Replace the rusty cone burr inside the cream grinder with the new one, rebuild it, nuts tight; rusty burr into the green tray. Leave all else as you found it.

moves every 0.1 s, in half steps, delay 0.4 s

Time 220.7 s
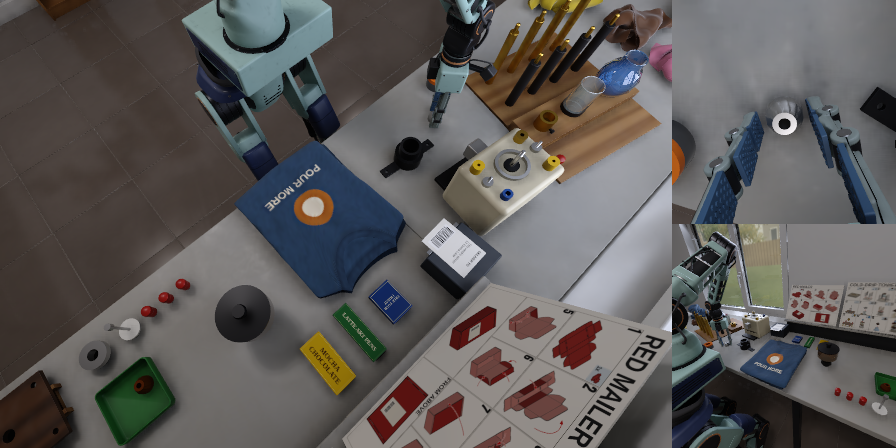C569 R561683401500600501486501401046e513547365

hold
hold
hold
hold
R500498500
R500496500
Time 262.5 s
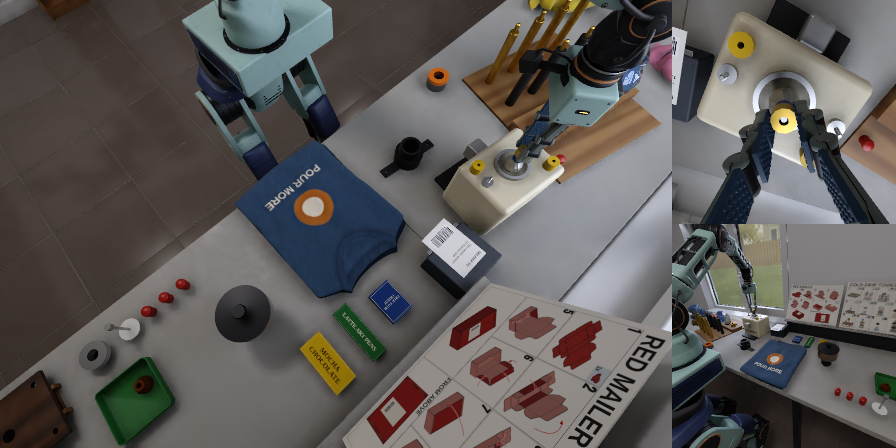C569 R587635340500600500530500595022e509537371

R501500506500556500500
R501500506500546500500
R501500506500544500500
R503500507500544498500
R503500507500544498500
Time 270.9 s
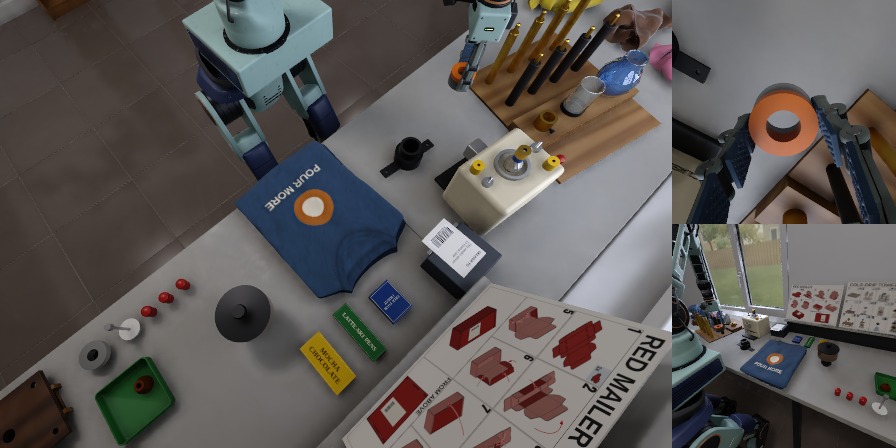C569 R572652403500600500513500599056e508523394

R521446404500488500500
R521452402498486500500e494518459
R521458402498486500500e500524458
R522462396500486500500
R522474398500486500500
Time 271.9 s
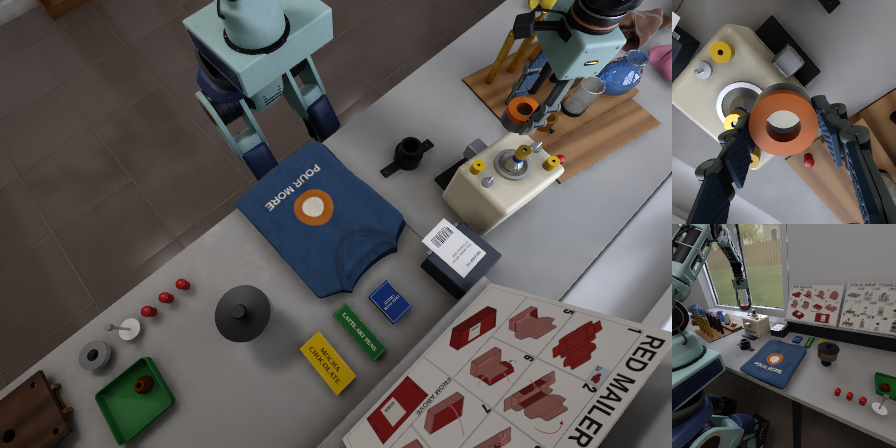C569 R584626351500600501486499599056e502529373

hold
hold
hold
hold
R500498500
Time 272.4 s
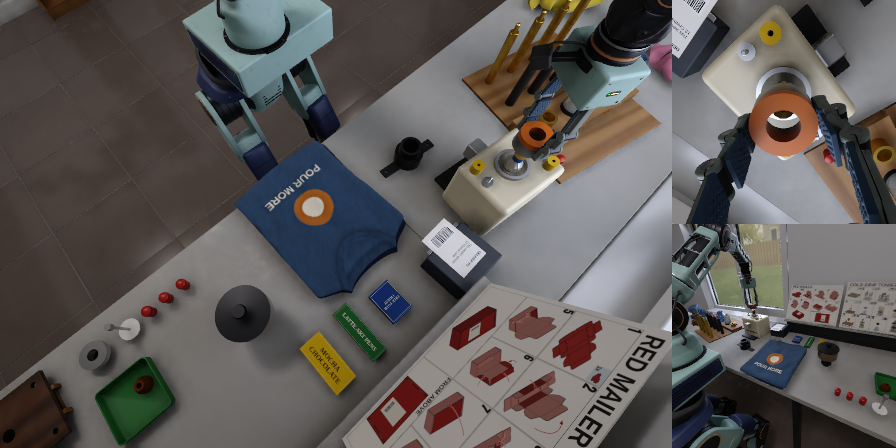C569 R587626340500600500481500598056e506536368

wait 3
R500502500
R500506498
R500510498
R500510498
R500508500
R500508500
R500508500
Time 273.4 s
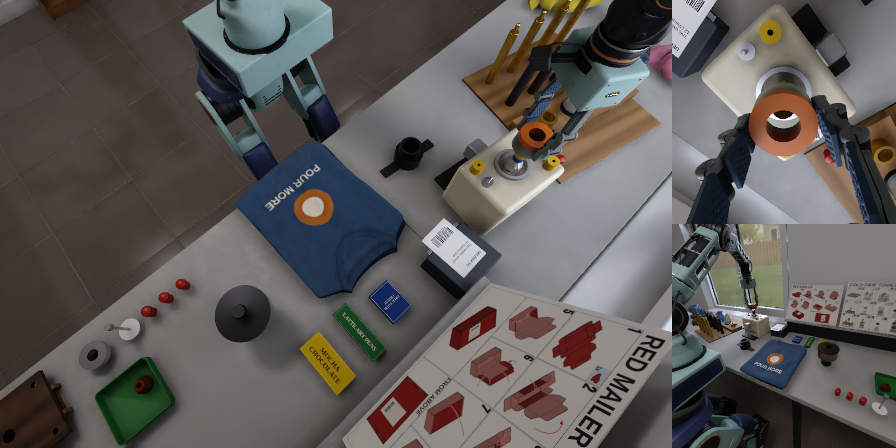C569 R587627340500600500481500598056e506536368

R500510500
R500510500
R500510500
R500508500
R500508500
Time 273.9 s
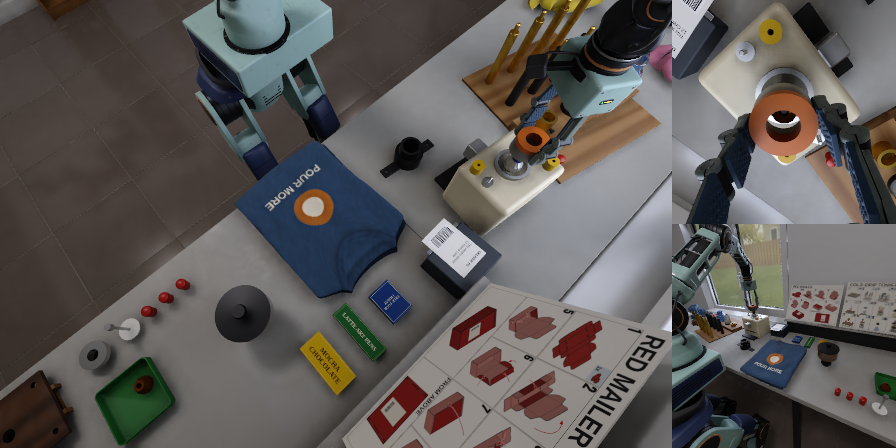C569 R587630340500600500481500598056e507537367

R500510502
R500510502
R500510500
R498510500
R498510500
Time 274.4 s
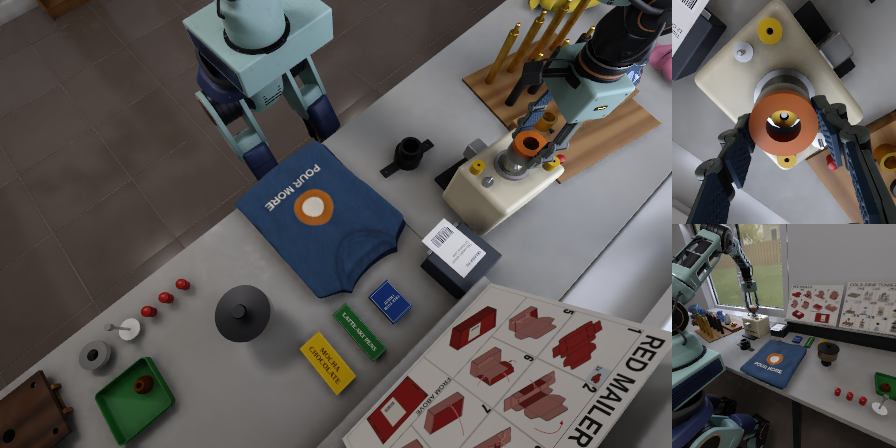C569 R587633340500600500481500598056e507538367

R500508498
R500508498
R500508500
R500508500
R500510500
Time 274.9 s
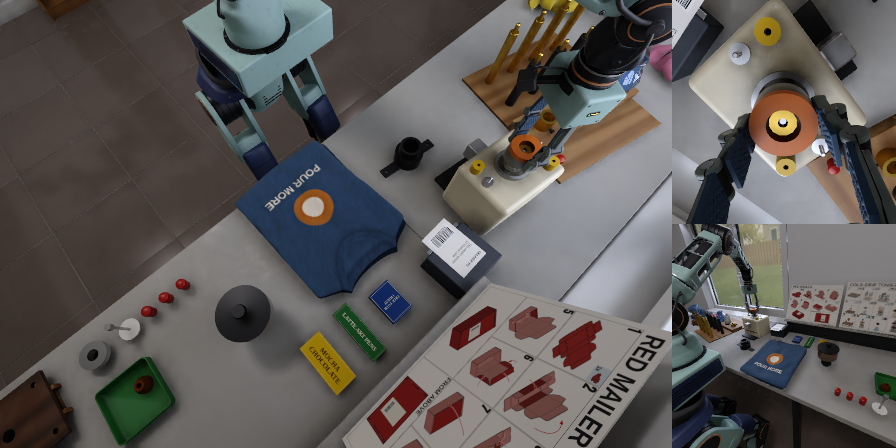C569 R587637340500600500481500598056e507539367

R500510500
R500510500
R500508500
R500510502
R500510502
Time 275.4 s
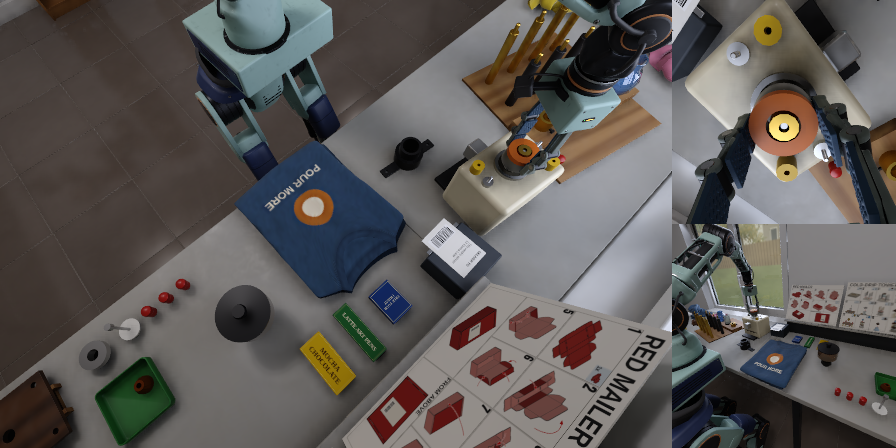C569 R587640340500600500481500598056e508540366

R500510500
R500508500
R500508500
R500508500
R500512500
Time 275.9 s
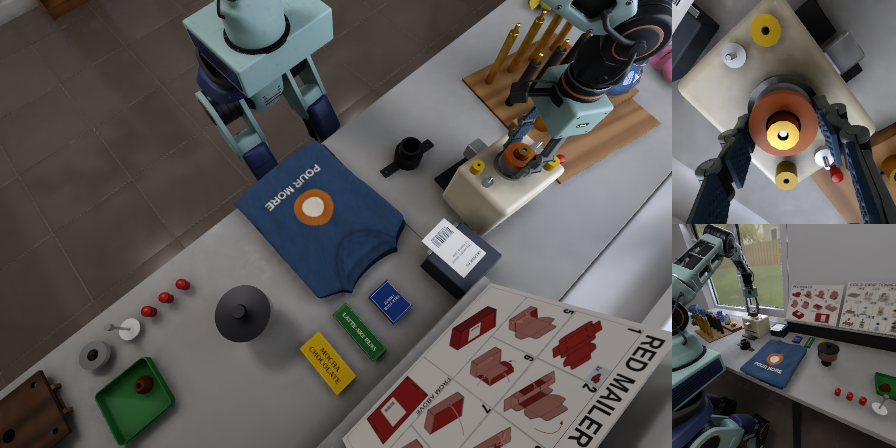C569 R587643340500600500481500598056e509541366

R500500500
hold
hold
hold
hold
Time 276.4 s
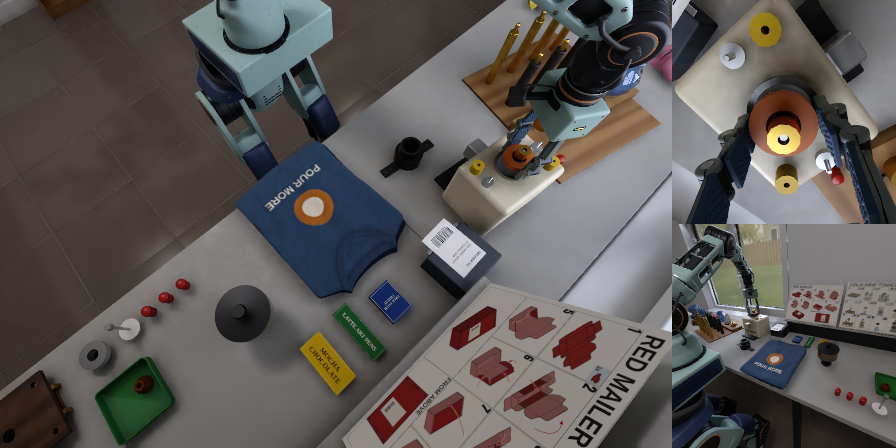C569 R587644340500600500481500598056e509542365

hold
R500500500500500500517
hold
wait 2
R498498500
R498480500
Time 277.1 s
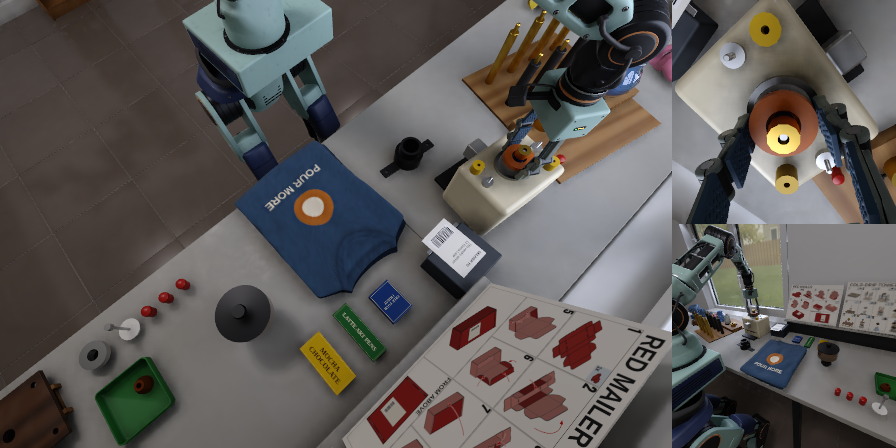C569 R587644340500600500481500598058e509542365

R500456500
R500438502
R498430502500498500500
R476442514500468500500
R446462534500428500500
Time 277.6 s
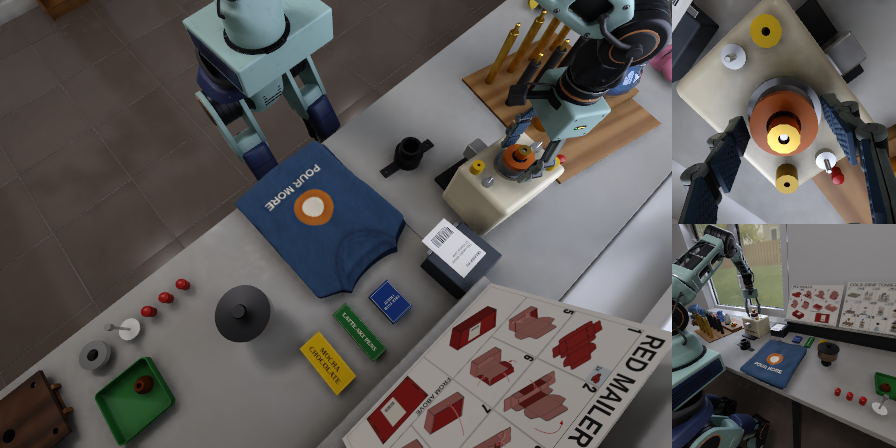C569 R587643340500600500481500598073e509541366

R426490547500408500500
R421516553500404502500
R423536551501404504500
R423546551501402504500e445480488
R426554547502404502500
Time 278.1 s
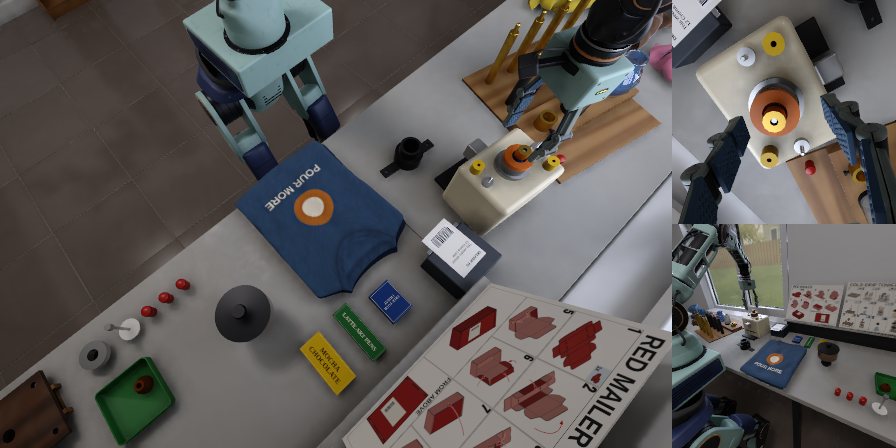C569 R582628343501600500456501590073e500531368

R431560544502404502500
R437568541500402502500
R440572537500402502500
R446574534502406502500
R453576531502412502500
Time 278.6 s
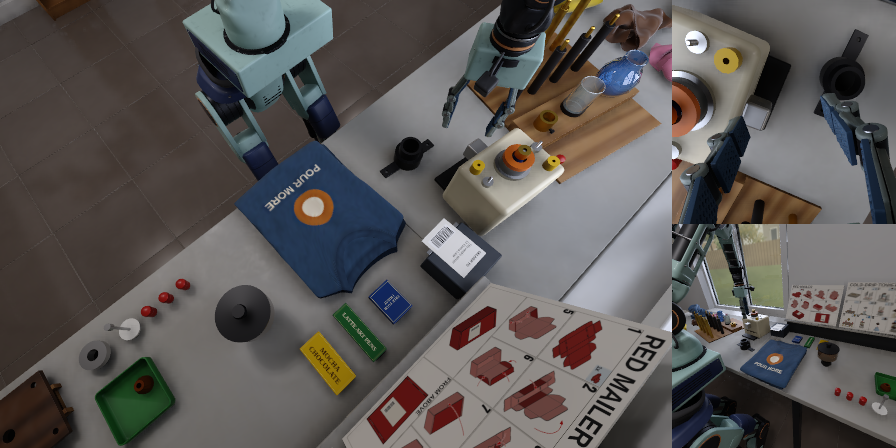C569 R560637357500600500402501521073e484522367

R464566525500426502500
R475550516500444500500
R487530508500468500500
R493512503500488500500
hold
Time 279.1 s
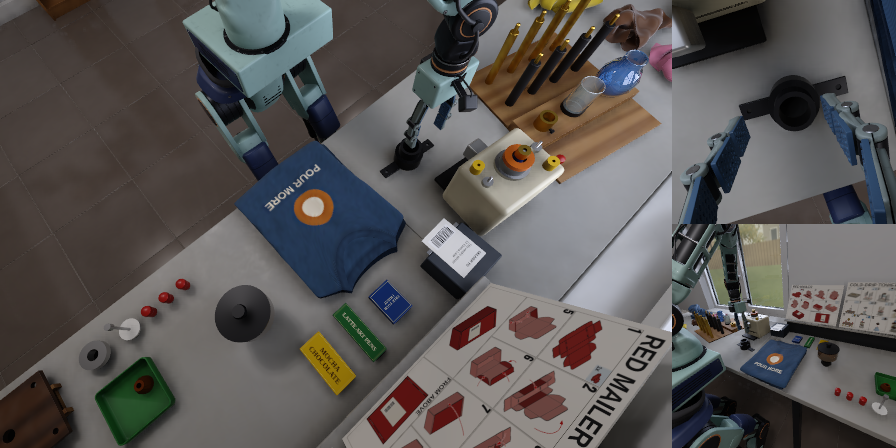C569 R546654366500600500418500443073e480526360

R500498500
hold
hold
R500526498
R500548498e525530482
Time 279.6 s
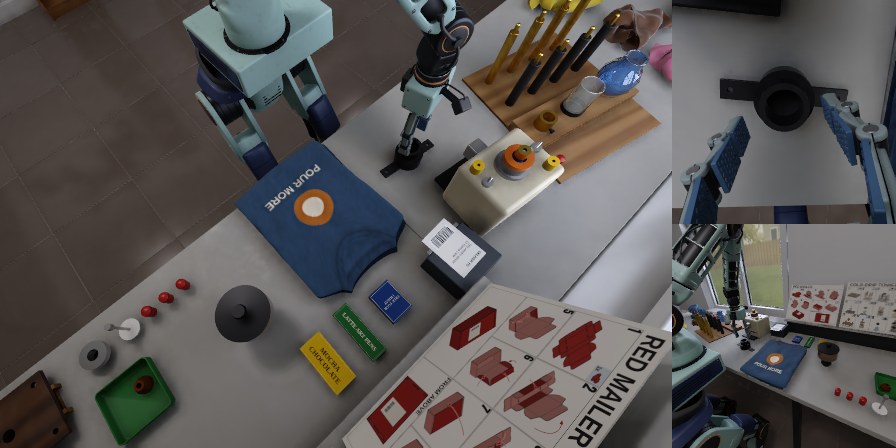C569 R541663370500600500444500417073e481529357

R500546500
R498530500
R500516500
R500510500
hold
hold
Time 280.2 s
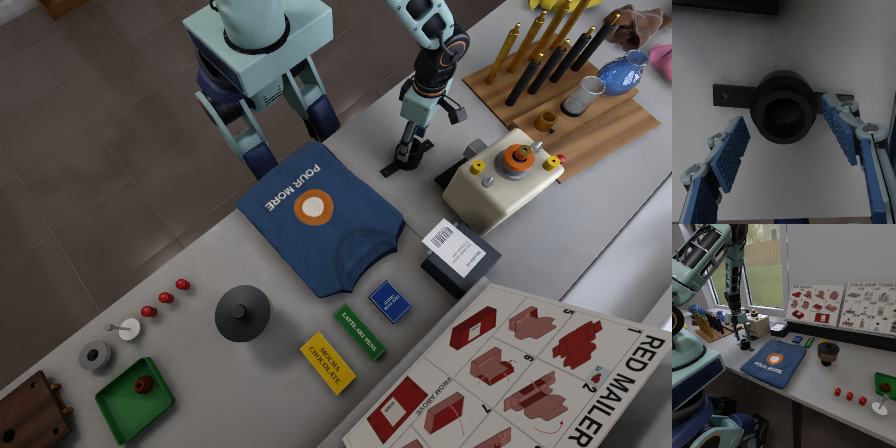C569 R540671370500600500443500418073e485534354

hold
R500500500500500500472
hold
hold
hold
hold
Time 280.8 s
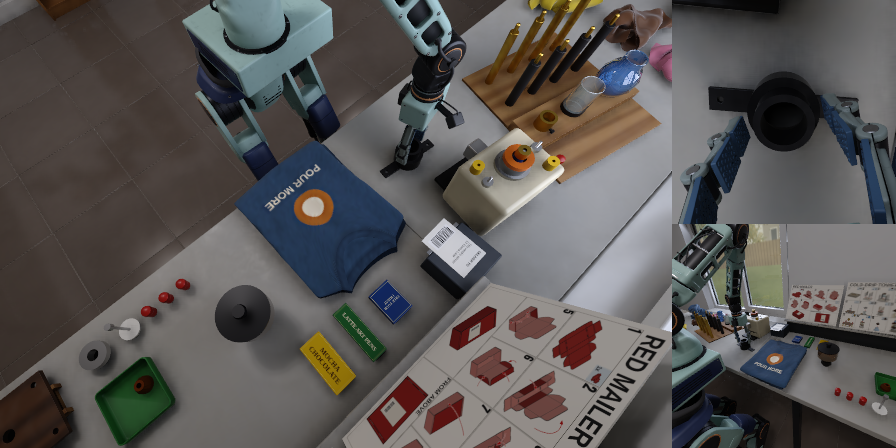C569 R540673370500600500443500418073e487535354

hold
hold
R500500500500500500490
hold
hold
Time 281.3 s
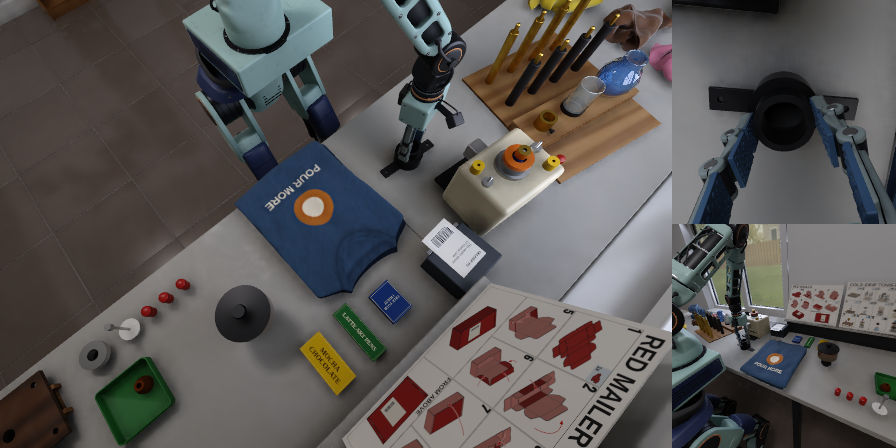C569 R540673370500600500443500418052e487535354

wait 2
R500498500
R500490500
R505462497
R509432493500502500500
R518412487
R529402480
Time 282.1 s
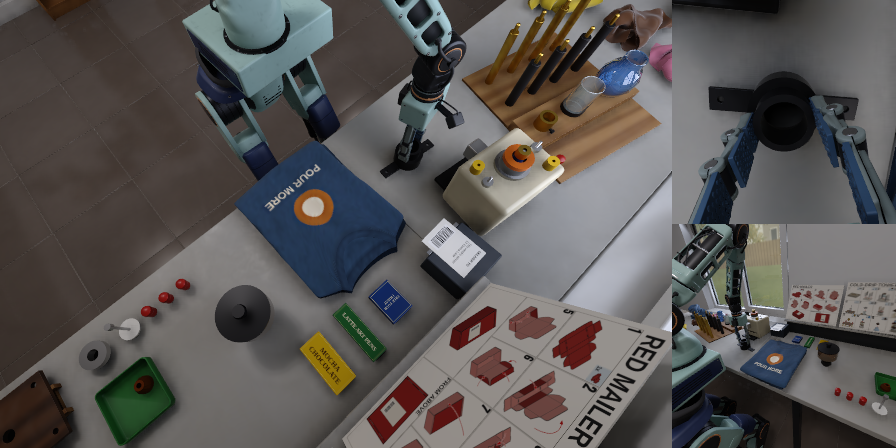C569 R540673370500600500443500418052e487535354

R540402476502502502500
R547408471
R554410466
R558416462
R563420459
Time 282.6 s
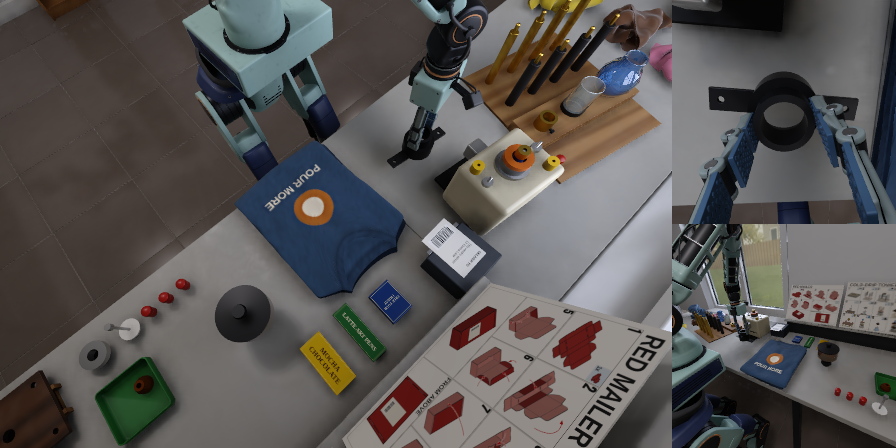C569 R545655367500600500442500418052e478527357

R568428456
R572432452498502500500
R574440451e550536489
R579450449e560544489
R579464447500502498500e567548496
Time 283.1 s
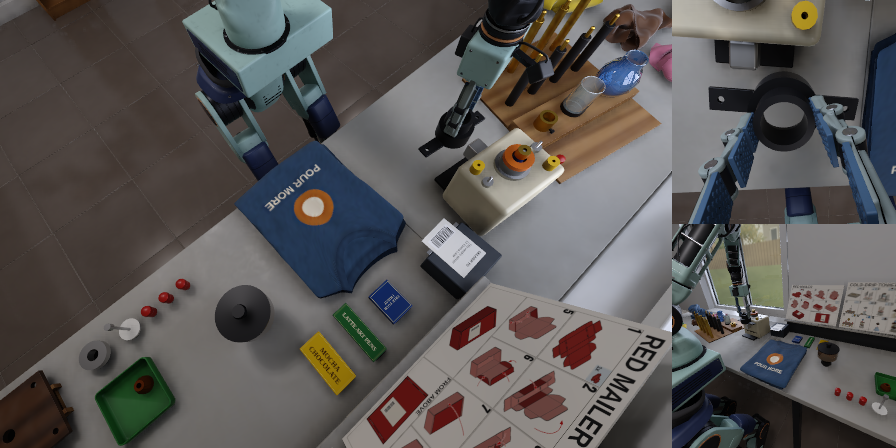C569 R559631357499600501442500419052e479526359

R566484455e562546502
R550498467
R527502482
hold
hold
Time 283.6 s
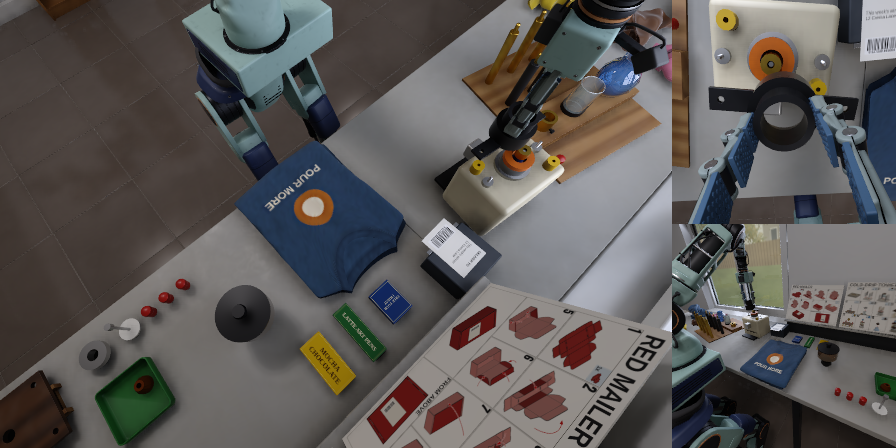C569 R580616344499600501441500419052e494537357

hold
hold
hold
hold
R502516502500498500500
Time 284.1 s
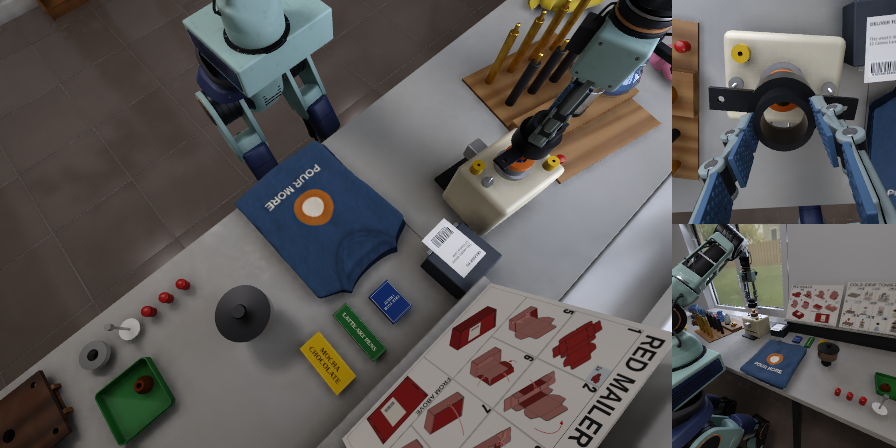C569 R587616340500600500441500419052e501542357

R503532505
R501540504
R500534502
R500524500
R500514498
R500506500
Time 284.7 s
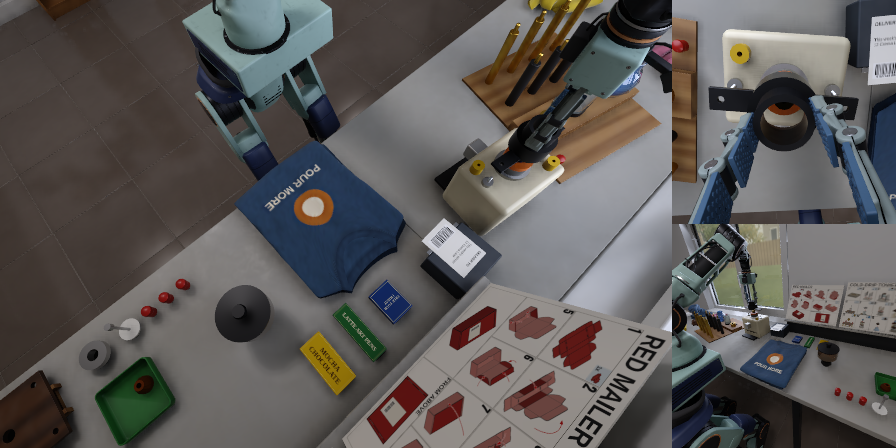C569 R587621340500600500442500419052e501543357

hold
hold
hold
hold
R500502500
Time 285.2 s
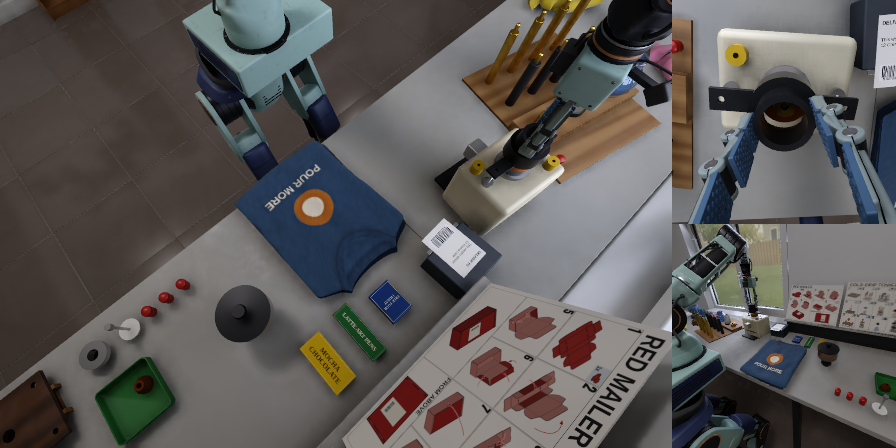C569 R587626340500600500442500419052e501545356

R500506498
R500510498
R500512500
R500512502
R500510500
R500510500
R500510500
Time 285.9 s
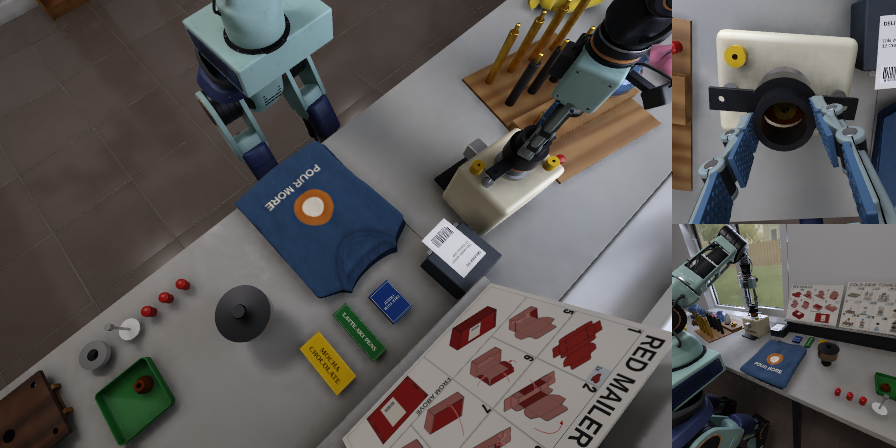C569 R587627340500600500442500419052e501545355

R500510500
R500510500
R500514500500500500500
R502512500
R502510500
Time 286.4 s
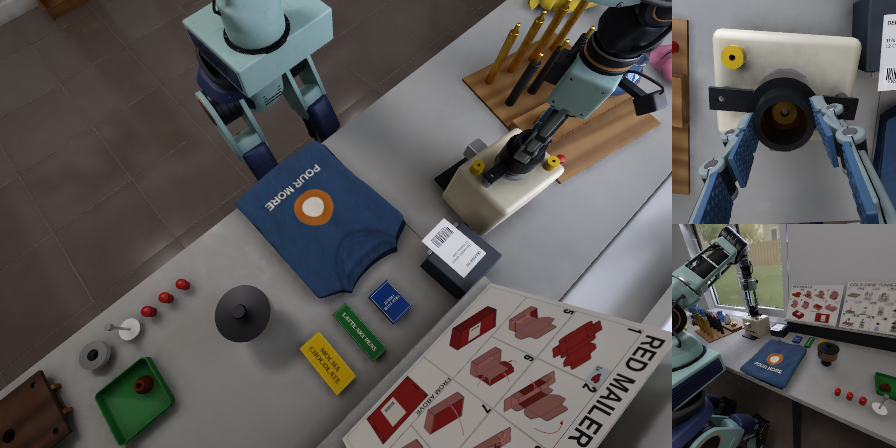C569 R587630340500600500442500419052e501546355

R502510500
R500510500
R500510500
R500510500
R502512500
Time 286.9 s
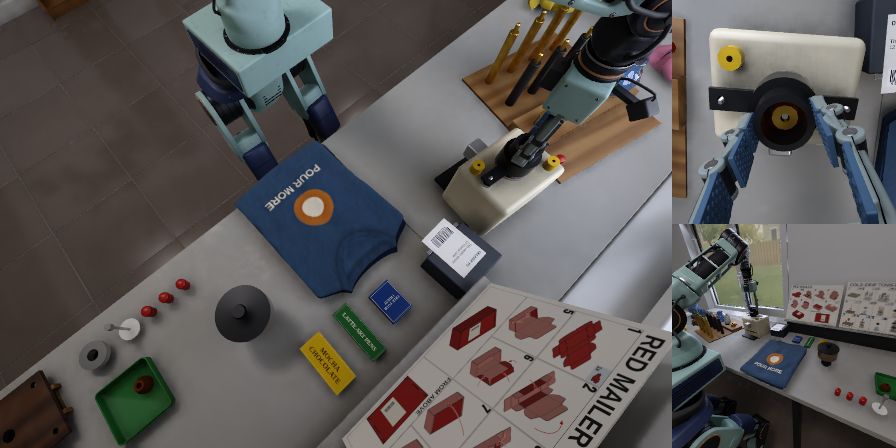C569 R587633340500600500442500419052e502547354

R502500500
hold
hold
R500502500
hold
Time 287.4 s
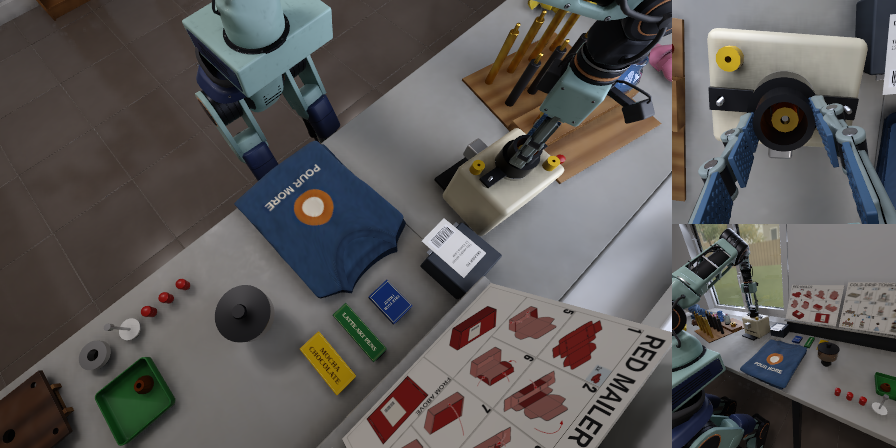C569 R587634340500600500442500419052e502547354

hold
R500502500500500500523
hold
hold
hold
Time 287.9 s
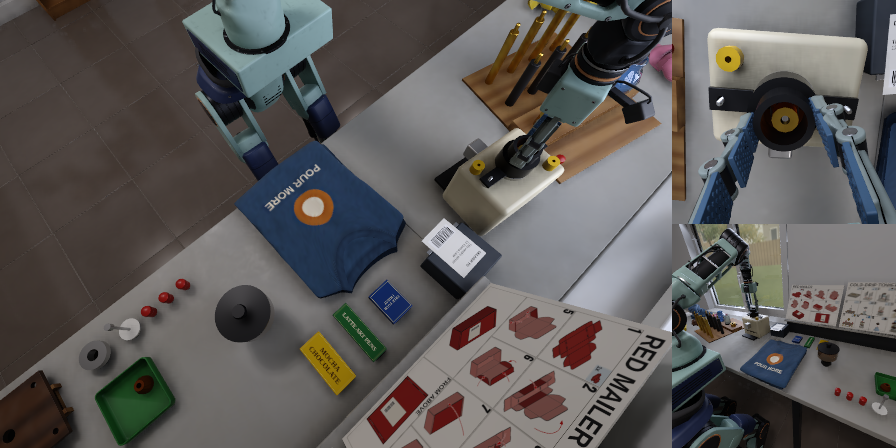C569 R587634340500600500442500419052e502547354

R500498500
R500482500
R502460500
R522454501
R548464501500498502460
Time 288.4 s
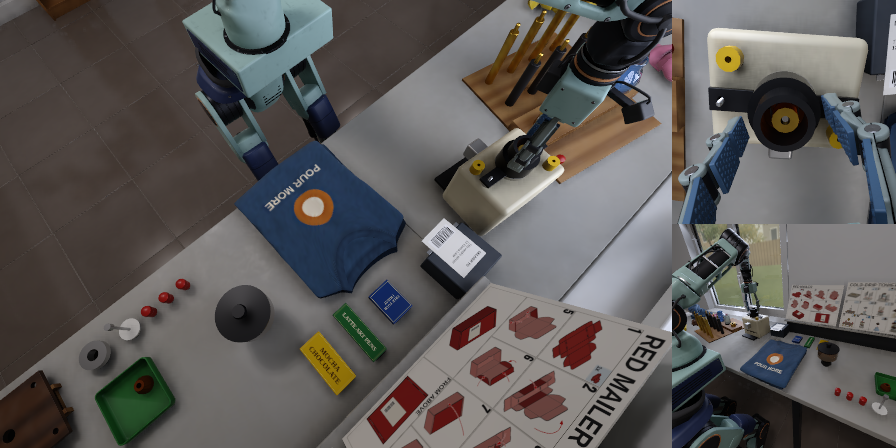C569 R587635340500600500442500419075e502547354

R569490500500498502460
R573518501500498500460
R561532501500498500466
R544534501
R524522500
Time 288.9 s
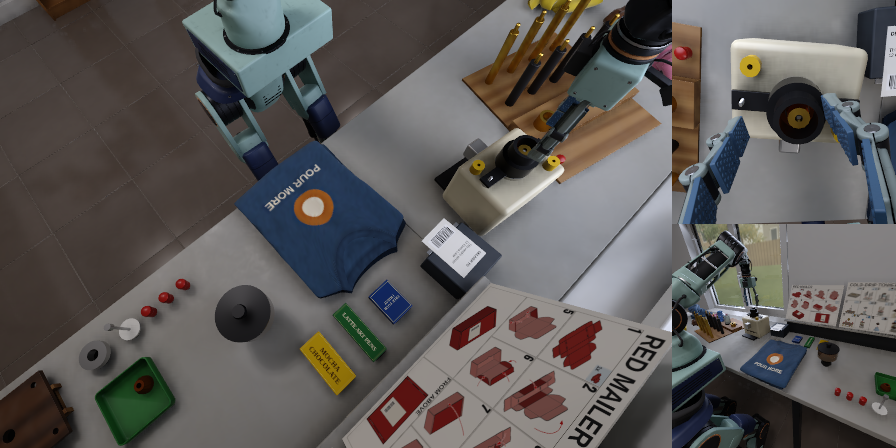C569 R594625340500600500443500418071e507548358

hold
hold
R501534494
R502564490
R499560492
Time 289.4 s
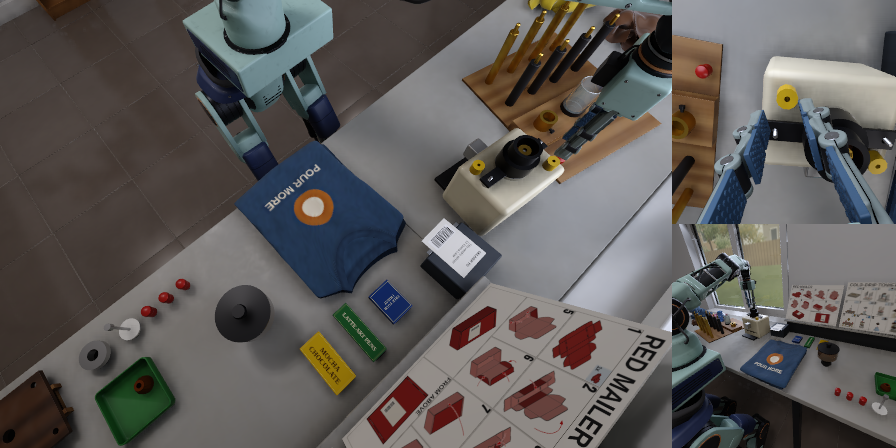C569 R606632341499600500444500417032e523563366

R498534498
R500516500
R502510500
R500504500
R500500500
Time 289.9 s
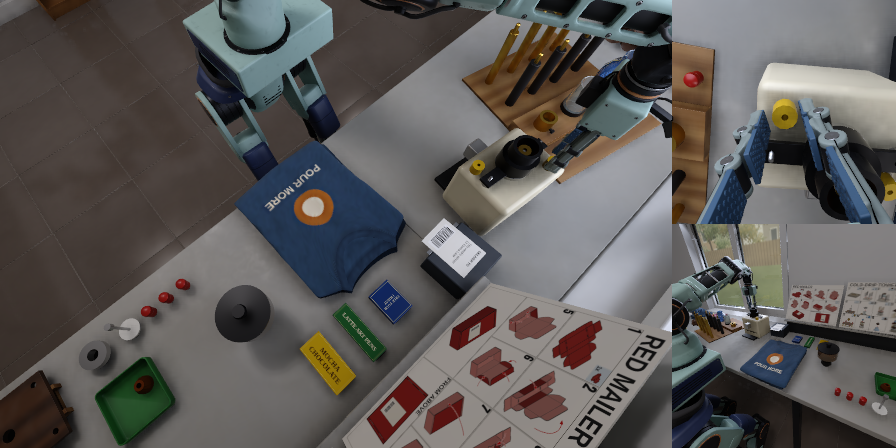C569 R606642339499600500444500417032e522567364

R500500500500500500478
hold
R500500500
hold
hold
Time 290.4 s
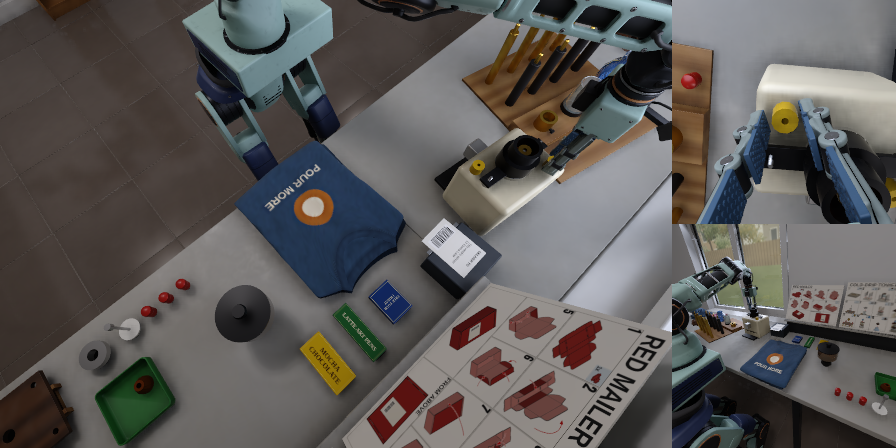C569 R606644339500600500444500417032e522567364

hold
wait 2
R500496500
R500490502
R494470513500494498500
R490452525500490498500
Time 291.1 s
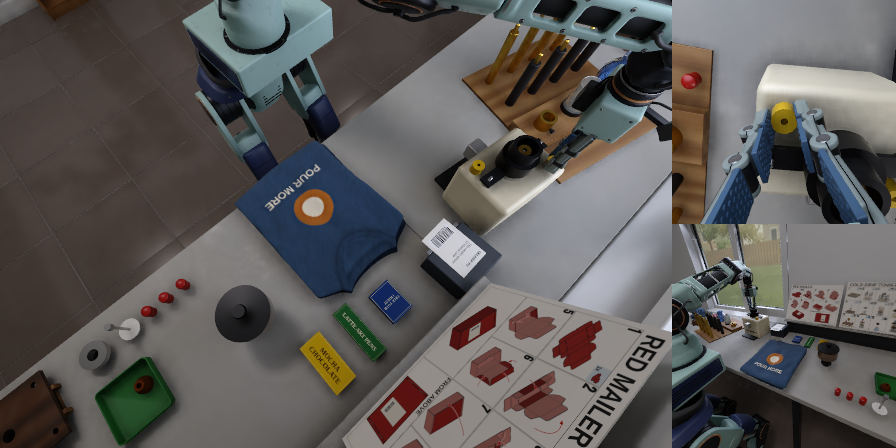C569 R606644339500600500444500417022e522568364

R484436536500488500500
R483438544500486500500
R484446540500488500500e476458496
R486460528502492502500e486476500
R494480513502494502500e495490503
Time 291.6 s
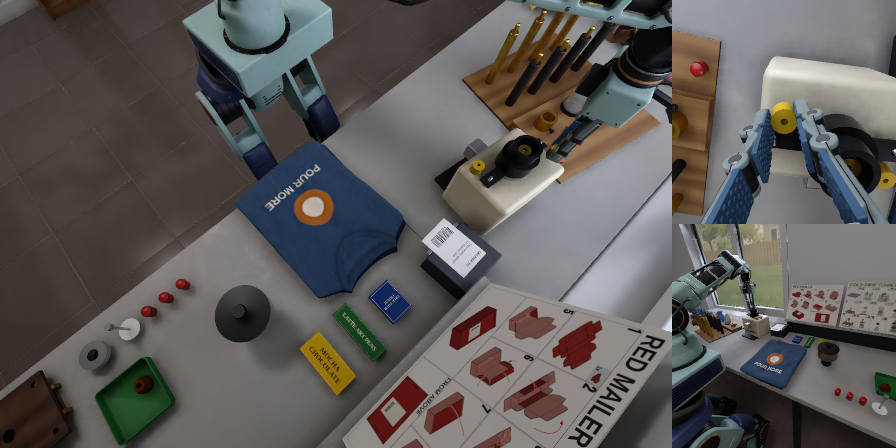C569 R605636343501600500448500415022e519562363

hold
hold
hold
hold
hold
